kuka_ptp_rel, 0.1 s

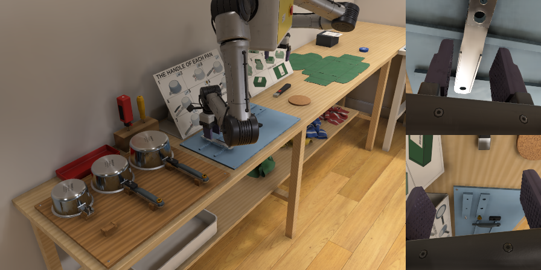R joints -67 18 46 133 57 -84 -105, 29 -465 182, 1 14 -99, -100 6 0, 94. L joints -16 25 -48 122 5 -92 33, 163 116 44, -1 0 -100, -33 -94 0, 42. Torso joints 591. Base. Camera -350 1415 865, 34 -79 -51, -93 -37 -4

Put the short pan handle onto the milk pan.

R: PTP_REL {A1 0.05, A2 0.07, A3 0.02, A4 -0.01, A5 0.02, A6 -0.03, A7 0.04}
L: PTP_REL {A1 -0.77, A2 0.43, A3 -0.17, A4 -0.77, A5 -0.48, A6 1.58, A7 0.25}
